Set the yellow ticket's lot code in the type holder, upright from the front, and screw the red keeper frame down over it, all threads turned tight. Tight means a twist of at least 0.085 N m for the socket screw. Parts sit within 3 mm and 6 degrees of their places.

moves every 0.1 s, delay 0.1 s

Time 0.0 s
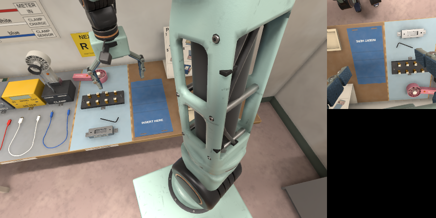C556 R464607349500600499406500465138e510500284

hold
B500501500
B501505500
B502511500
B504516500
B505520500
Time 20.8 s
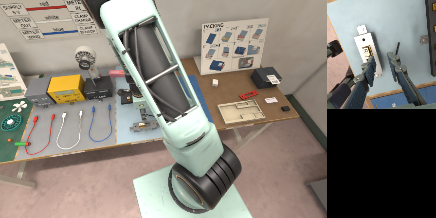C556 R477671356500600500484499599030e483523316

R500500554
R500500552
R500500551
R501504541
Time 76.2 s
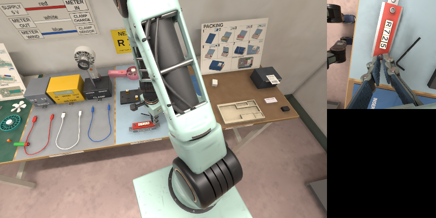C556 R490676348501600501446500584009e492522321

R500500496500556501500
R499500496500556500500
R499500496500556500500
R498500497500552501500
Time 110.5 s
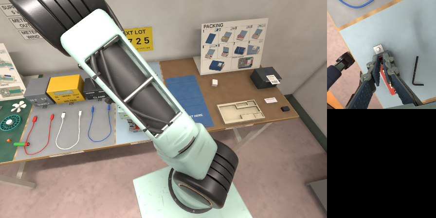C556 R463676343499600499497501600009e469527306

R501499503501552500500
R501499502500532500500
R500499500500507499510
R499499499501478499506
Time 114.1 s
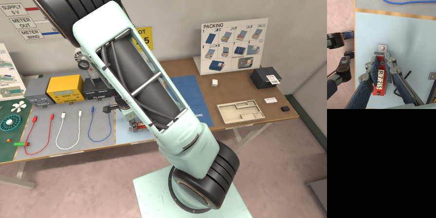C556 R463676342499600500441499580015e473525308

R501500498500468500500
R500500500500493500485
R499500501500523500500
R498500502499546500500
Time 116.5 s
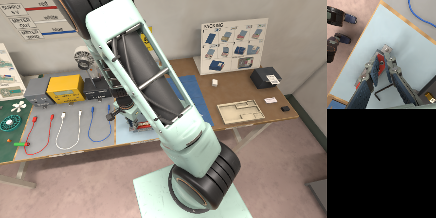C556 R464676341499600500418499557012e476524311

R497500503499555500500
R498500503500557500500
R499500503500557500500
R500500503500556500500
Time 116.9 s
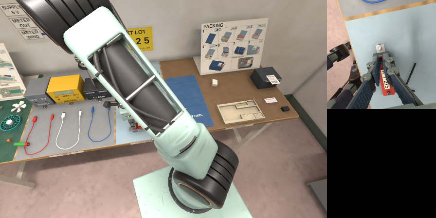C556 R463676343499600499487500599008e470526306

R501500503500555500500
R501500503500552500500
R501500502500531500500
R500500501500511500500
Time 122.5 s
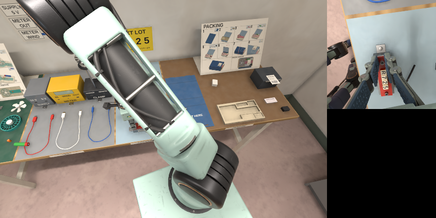C556 R463676342500600500459500591015e470526306

R502500498501449500500
R501499499500467500500
R500500499499493500485
R499500500499523500500
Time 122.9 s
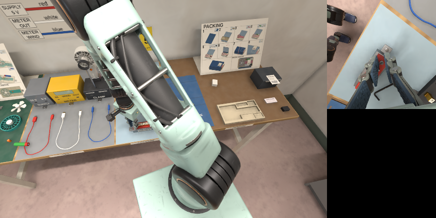C556 R464676342499600500414499552015e476524311

R499500502499545500500
R498500503500554500500
R499500503500558500500
R500500503500557500500
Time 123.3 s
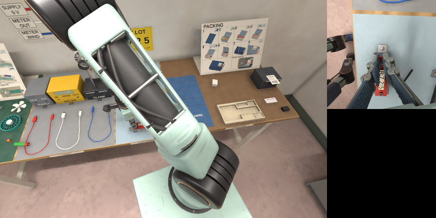C556 R463676342500600500465500594009e471526307

R500500503500556500500
R501500503500556500500
R502500503500551500500
R502500501500533500500
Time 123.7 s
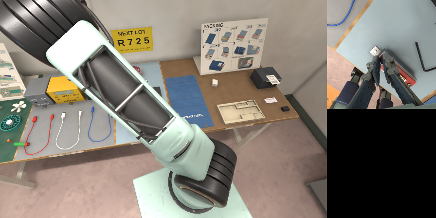C556 R463676344499600500548501588009e464529302

R501500500500507499510
R500500498500477499506
R499500497501455500500
R499499497501445500500
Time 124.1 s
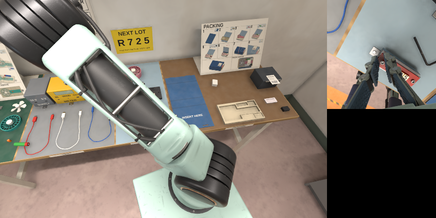C556 R463676344499600500543501590015e463530301

R499499497501443500500
R500500497500444500500
R501500497500444500500
R501500498501444500500
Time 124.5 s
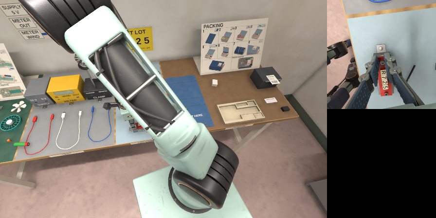C556 R463676342499600500469500595015e470526306

R501500498501448500500
R501500498500469500500
R500500500500493500485
R499500501499522500500
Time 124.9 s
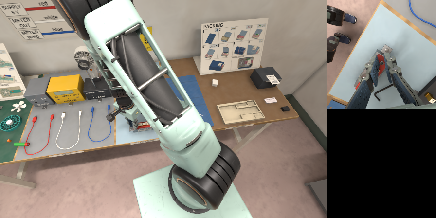C556 R464676341499600500414499552015e476524311

R499500501499545500500
R498500503499556500500
R498500503500558500500
R499500503500556500500
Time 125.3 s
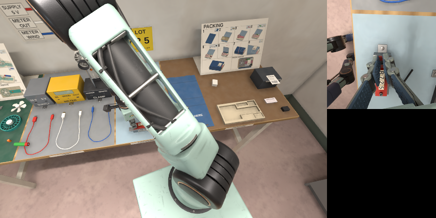C556 R463676342499600499466500594008e471526308

R500500503500555500500
R501500503500556500500
R501500503500552500500
R501500501500532500500
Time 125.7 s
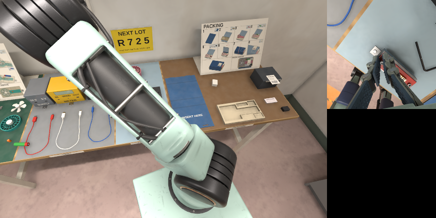C556 R463676344499600500548501588008e464529302

R500500500500511500500
R500500500
hold
R500500500500496500510
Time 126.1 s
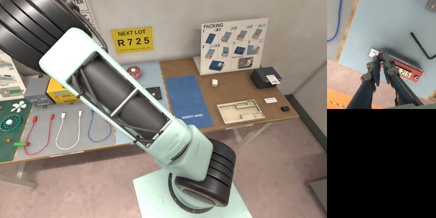C556 R463676344499600500563501577008e461530300

R499500499500476500507
R499500497501455499500
R499499497501446500500
R499499497500444500500
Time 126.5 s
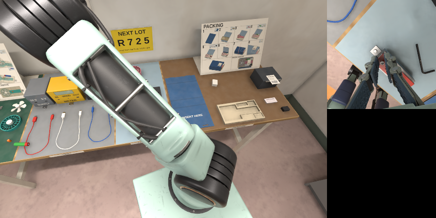C556 R463676343500600500533500595015e464529302

R501500497500444500500
R501500497500443500500
R502500497501443500500
R501500498501448500500
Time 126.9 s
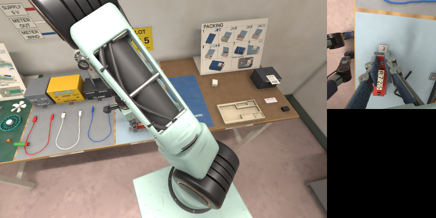C556 R463676342499600500440500580015e472526308

R501500499500468500500
R500500500500494500484
R499500500499522500500
R499500501499546500500
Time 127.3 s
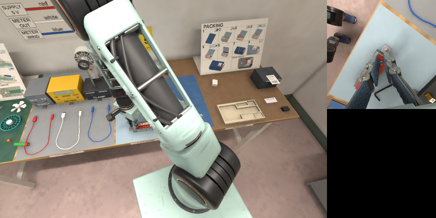C556 R464676341499600500418499557010e476524311

R497500503499556500500
R498500503500557500500
R499500503500557500500
R500500503500556500500
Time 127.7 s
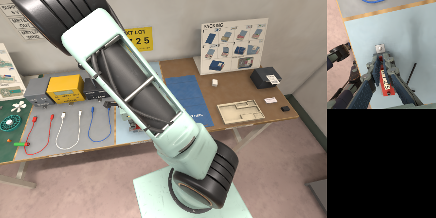C556 R463676343499600500486500599009e469527306

R501500503500556500500
R501500503500551500500
R501499502500532500500
R500499500500507500510
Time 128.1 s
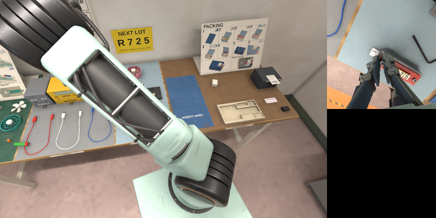C556 R463676344499600500560501580009e462530300

R499499499500478499506
R499499497501454499500
R499500497501445500500
R500500497500443500500
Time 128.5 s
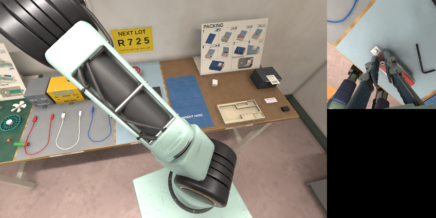C556 R463676343500600500522500597015e464529301

R501500497500444500500
R501500497500443500500
R502500497501444500500
R501500498501449500500
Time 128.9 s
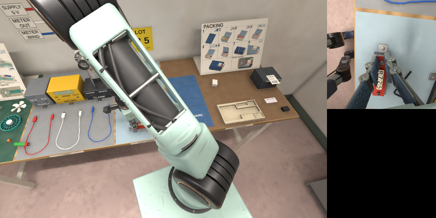C556 R463676342500600500441500580015e471526308

R501500499500467500500
R500500500499492500485
R499500500499523500500
R499500501500546500500
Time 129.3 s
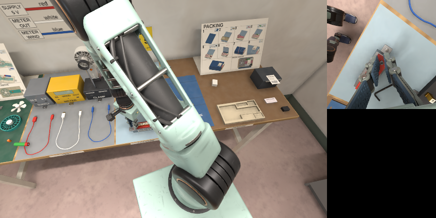C556 R464676341499600500417500556010e476524311

R498500503500556500500
R498500503499557500500
R499500503500556501500
R500500503500556500500
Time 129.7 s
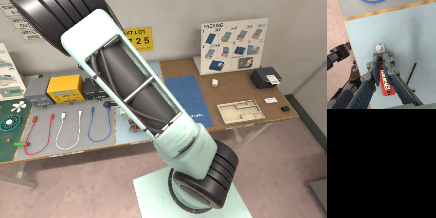C556 R463676343500600499486501599008e469527306

R501500503500556500500
R502500503500552500500
R501500501500532500500
R500500500500511499500
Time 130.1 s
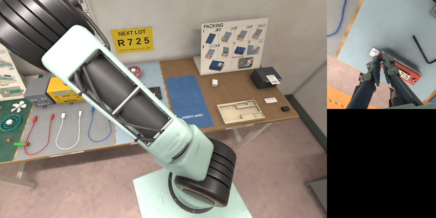C556 R463676344499600500556501583008e462530300

R500500500
hold
R500500500500496500510
R499500498501476500507
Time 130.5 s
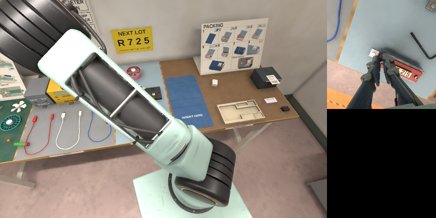C556 R463676344500600500564501577008e461531299

R499500497501455500500
R499500497500445500500
R499500497500443500500
R500500497500444500500
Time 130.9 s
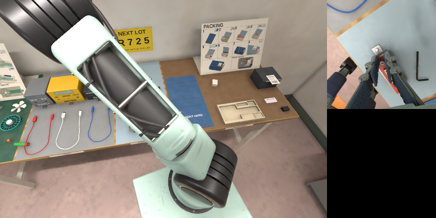C556 R463676343499600500512500599015e466528303

R501500497500444500500
R502500498501443500500
R502499498501447500500
R501499499500468500500
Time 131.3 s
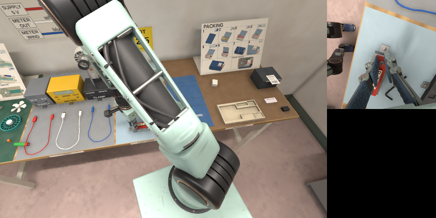C556 R464676342499600500425499566015e473525309

R500500499500493500484
R499500500499523500500
R499500501499546500500
R498500503499556500500
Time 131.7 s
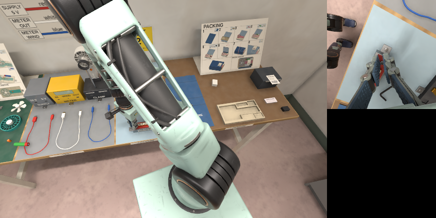C556 R464676341499600500429500571009e474525310

R499500503500557500500
R500500503500556500500
R501500503500555500500
R501500503500556500500
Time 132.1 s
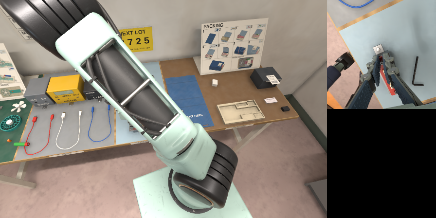C556 R463676343499600499508501600009e467527304

R502500502500551500500
R502500501500532500500
R501500500500507499510
R500500498500477499506
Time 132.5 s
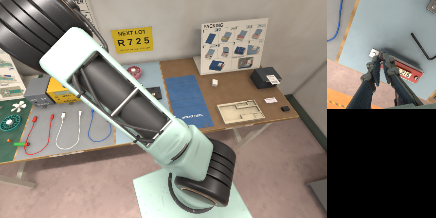C556 R463676344499600500563501578009e462530300

R499500497501454499500
R500500498501445500500
R500500497500443500500
R500500497500443500500
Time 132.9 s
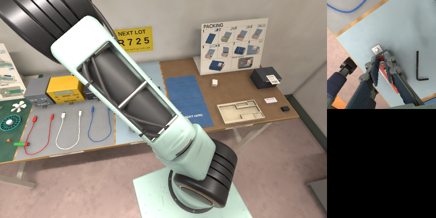C556 R463676343500600500501500600015e466528303

R500500497501444500500
R501500498501444500500
R501500498500447500500
R501500499500468500500
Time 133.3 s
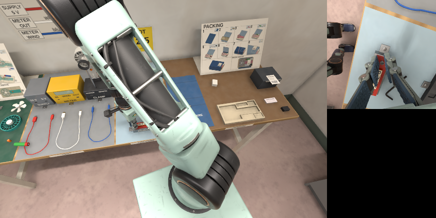C556 R464676342499600500425499567015e473525309

R500500500500493500485
R499500500499523500500
R499500501499545500500
R498500503500555500500
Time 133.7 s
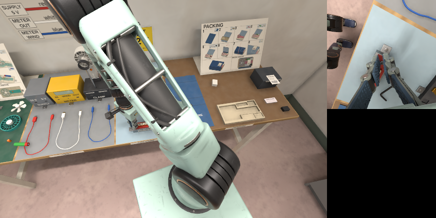C556 R464676341499600500423500563009e474525310

R499500503500558500500
R499500503500557500500
R500500503500557500500
R501500503500556500500
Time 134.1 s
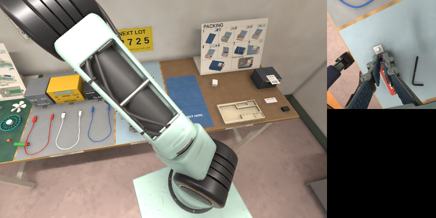C556 R463676343500600499507501600008e467528304

R502500503500552500500
R502500501500532500500
R501500500
hold
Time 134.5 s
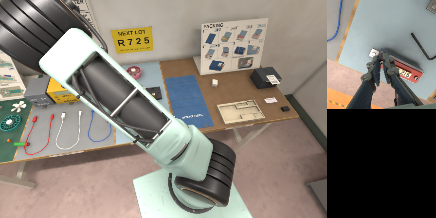C556 R463676344499600500563501577008e461531300

hold
R500500498500476499510
R499500497501453499507
R499500496501444500500
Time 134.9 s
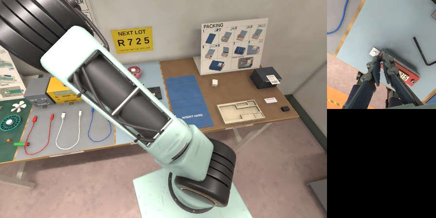C556 R463676344500600500543500590009e462530300

R500500497500442500500
R500500498500444500500
R500500498500445500500
R501500497500444500500
